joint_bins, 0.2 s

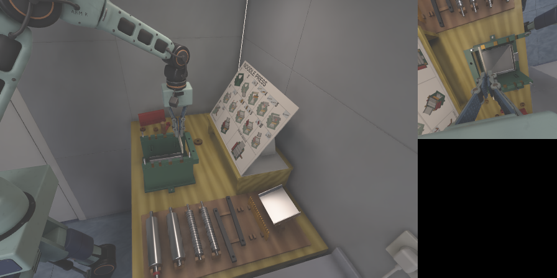R joints -30 33 -1 89 1 58 119, 499 260 205, -1 -1 -100, -100 1 1, 3. Torso joints 388. Base. Camera 406 -412 700, 24 75 -62, 96 -27 4

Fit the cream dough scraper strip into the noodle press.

125 132 128 130 128 122 130 0 128 128 128 128
